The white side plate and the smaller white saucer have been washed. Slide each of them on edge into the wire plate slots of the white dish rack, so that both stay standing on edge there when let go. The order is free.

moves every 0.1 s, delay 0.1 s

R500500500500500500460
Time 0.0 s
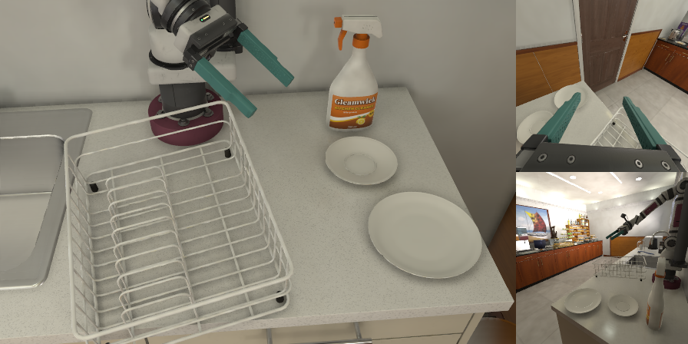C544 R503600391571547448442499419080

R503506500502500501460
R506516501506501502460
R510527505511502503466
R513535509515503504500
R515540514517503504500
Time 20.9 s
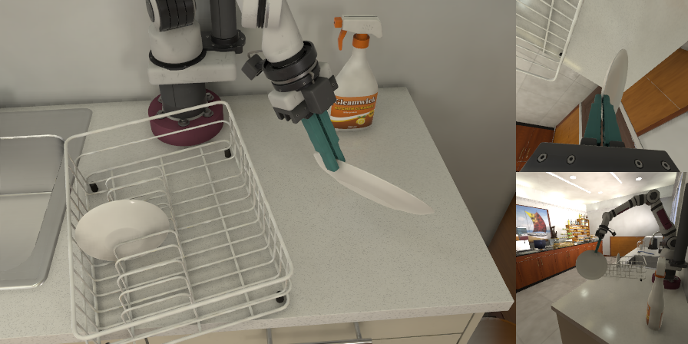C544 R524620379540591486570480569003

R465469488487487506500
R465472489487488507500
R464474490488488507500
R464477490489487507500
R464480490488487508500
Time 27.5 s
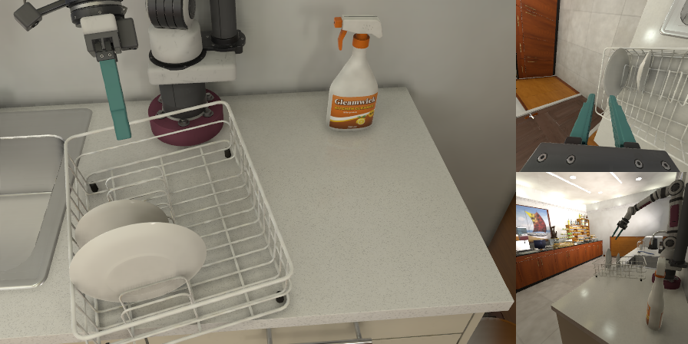C544 R455603374516583446475556579026

done
